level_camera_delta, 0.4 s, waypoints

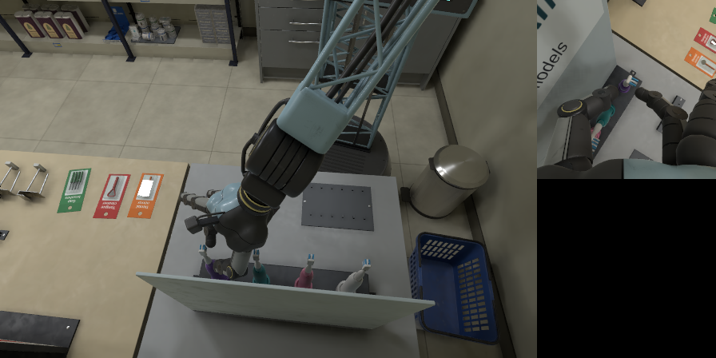R -119 576 187, -47 87 -18, -41 -3 91, 28, tips 0 -26 176, 30 125 157, 0 25 178, -30 124 157. Camera 803, -3 85 52, 100 3 0

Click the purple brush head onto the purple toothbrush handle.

R521450528500500500521t500488500i500500500m500510500r500500500
